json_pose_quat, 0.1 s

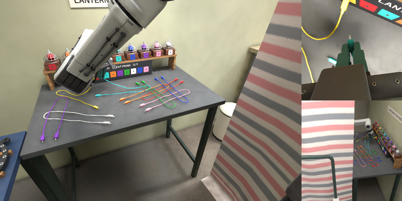R 846 127 911, 32 21 -92, 54 -84 0, 11. Base. Camera -33 187 1309, 76 -33 -56, -39 -92 1
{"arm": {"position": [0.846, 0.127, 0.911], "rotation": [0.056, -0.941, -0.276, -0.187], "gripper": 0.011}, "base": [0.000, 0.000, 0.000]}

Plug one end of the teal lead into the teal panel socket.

{"arm": {"position": [0.858, 0.109, 0.907], "rotation": [0.028, -0.970, -0.142, -0.197], "gripper": 0.000}}
